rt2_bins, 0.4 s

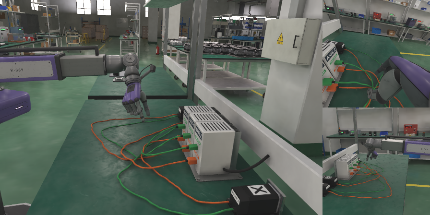R 733 120 170, 44 4 -90, -2 -100 -5, 24, tips 15 18 122, 15 77 123, 6 37 87, -8 32 78, -18 32 71. Base. Camera 996 -693 499, -23 92 -32, 97 25 4

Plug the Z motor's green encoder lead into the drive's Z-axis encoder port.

0 122 130 129 128 128 128 190 128 128 128 128 128 128 128 128 128 128 128 128 128 128 128 128 128 128
